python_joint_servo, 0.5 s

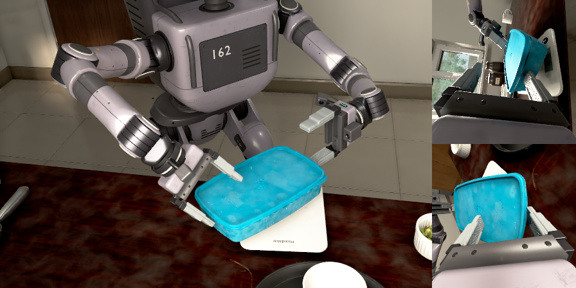R joints -56 132 42 68 -23 59 -15, 584 -323 93, 32 57 -75, 25 -82 -52, 94. L joints 67 6 -50 57 119 -50 25, 583 -100 125, 10 -99 -10, -2 10 -100, 94. Torso joints 157. Camera 1223 -669 705, -73 40 -55, 52 85 -7
right.servo_j([-0.980, 2.306, 0.730, 1.181, -0.402, 1.024, -0.266])
right.gripper.move(0.094)
left.servo_j([1.170, 0.100, -0.876, 1.000, 2.070, -0.880, 0.440])
left.gripper.move(0.094)
torso.move(0.157)

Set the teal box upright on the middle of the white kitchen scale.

right.servo_j([-1.132, 2.455, 0.801, 0.986, -0.317, 1.042, -0.326])
left.servo_j([1.192, 0.048, -0.792, 0.765, 2.119, -0.999, 0.261])
